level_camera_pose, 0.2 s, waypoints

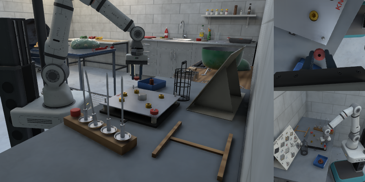R 2 268 1041, 0 100 0, -100 0 6, 29. Base. Camera 356, 0 31 95, 100 -1 0
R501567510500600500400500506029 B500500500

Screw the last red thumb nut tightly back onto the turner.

R499563507500600500405500467001
